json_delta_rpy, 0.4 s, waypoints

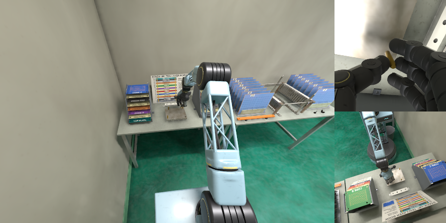R 925 -49 111, 19 5 -98, 94 26 20, 5, tips 0 -13 175, 30 7 176, 0 16 178, -30 7 176. Base. Head -6 43. Camera 22 194 877, 73 -8 -68, -11 -99 0

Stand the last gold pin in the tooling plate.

{"arm": {"position": {"x": -81.1, "y": -17.9, "z": -2.8}, "rotation": {"roll": 0.1, "pitch": 0.6, "yaw": 0.0}, "grip": 0.00, "thumb": {"thumb_x": 0.0, "thumb_y": 5.6, "thumb_z": -2.6}, "index": {"index_x": 0.0, "index_y": 0.3, "index_z": 0.2}, "middle": {"middle_x": 0.0, "middle_y": -7.9, "middle_z": -2.9}, "ring": {"ring_x": 0.0, "ring_y": 0.3, "ring_z": 0.2}}, "head": {"pan": 0.1, "tilt": 0.0}}
